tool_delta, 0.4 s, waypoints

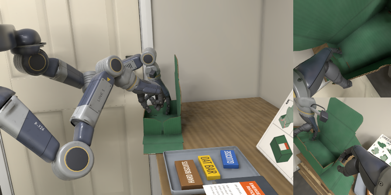R 4 305 947, 14 96 25, 91 -22 36, 15, tips 16 32 124, 24 62 125, 6 62 125, -10 40 66, -21 39 59. L 13 386 1202, -43 90 11, -90 -43 -9, 96, tips 16 10 122, 25 -108 122, 6 -107 125, -10 -40 66, -21 -39 60. Base. Camera 1247, -2 27 96, 100 6 0

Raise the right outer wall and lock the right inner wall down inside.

R518535483471488501500t500500500i501501501m500500500l500499500 L502498512495498501500t500498501i491513504m505489498l500500500 B500500500
